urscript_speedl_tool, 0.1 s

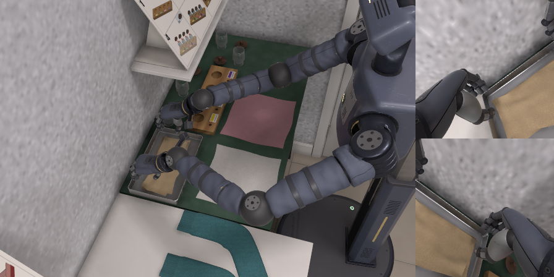R -206 1279 1046, -17 99 4, -96 -17 24, 40, tips 15 19 125, 21 74 125, 4 74 125, -13 75 122, -27 76 109. L -267 1280 849, -16 98 6, 92 17 -35, 40, tips 15 -20 125, 21 -74 126, 4 -74 125, -13 -75 121, -27 -77 109. Base. Camera 1372, -4 79 61, 100 5 0

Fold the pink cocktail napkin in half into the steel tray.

speedl(in_tool([-0.016, -0.047, -0.006, 0.00, 0.00, 0.00]), a=5) # right
rq_move(137) # right
set_thumb([-0.002, -0.040, 0.009]) # right
set_index([0.000, 0.039, 0.000]) # right
set_middle([0.000, 0.041, 0.001]) # right
set_ring([0.000, 0.039, 0.000]) # right
set_little([0.000, 0.038, 0.000]) # right
speedl(in_tool([0.024, 0.052, -0.009, 0.00, 0.00, 0.00]), a=5) # left
rq_move(139) # left
set_thumb([-0.001, 0.039, 0.000]) # left
set_index([0.001, -0.034, 0.000]) # left
set_middle([0.000, -0.039, 0.000]) # left
set_ring([0.000, -0.039, 0.000]) # left
set_little([-0.001, -0.028, 0.000]) # left
set_base([0.000, 0.000, 0.00])
